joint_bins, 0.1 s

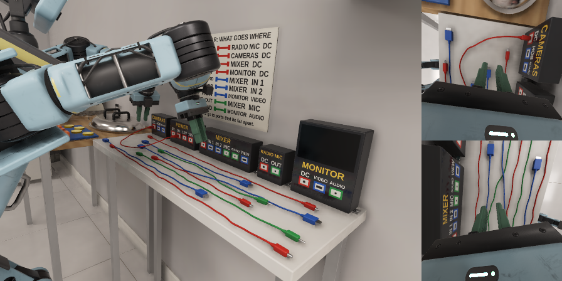R joints 143 31 -110 99 -87 95 -47, 537 -213 108, 13 -34 -93, -94 -35 0, 21. L joints 146 24 -117 92 -78 93 -36, 543 197 106, 4 36 -93, 99 -10 0, 20. Torso joints 381. Base. Camera 29 -825 309, 65 72 -25, 75 -66 5

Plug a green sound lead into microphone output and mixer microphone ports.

128 135 126 131 127 129 134 48 126 125 128 126 132 129 141 46 128 128 128 128
